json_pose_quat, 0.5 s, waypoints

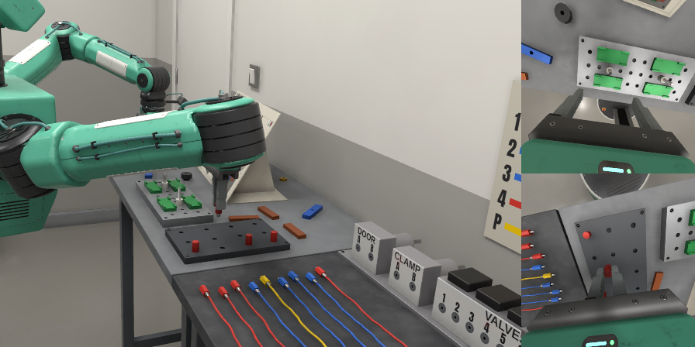R 478 -253 112, 0 0 -100, 21 98 0, 14. L 498 140 134, 0 0 -100, -20 -98 0, 92. Base. Camera -165 -1265 549, 57 77 -29, 81 -58 6
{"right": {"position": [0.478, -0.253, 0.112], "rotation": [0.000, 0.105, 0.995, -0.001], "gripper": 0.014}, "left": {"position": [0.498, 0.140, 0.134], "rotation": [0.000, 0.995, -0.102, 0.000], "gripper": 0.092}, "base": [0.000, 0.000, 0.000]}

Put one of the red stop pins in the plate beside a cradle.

{"right": {"position": [0.521, -0.087, 0.106], "rotation": [-0.001, 0.104, 0.995, 0.002], "gripper": 0.007}, "left": {"position": [0.498, 0.141, 0.134]}, "base": [0.000, 0.000, -0.001]}
